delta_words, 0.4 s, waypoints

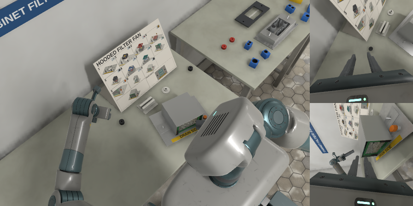R 189 1152 598, -96 19 22, 13 96 -23, 21. L -243 1128 639, 8 91 40, 98 0 -21, 45. Camera 1273, -1 85 53, 100 1 0

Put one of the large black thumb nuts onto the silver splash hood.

R right 0 L right 65 down 92 away 29 tipnear 10 cw 12 tipleft 3
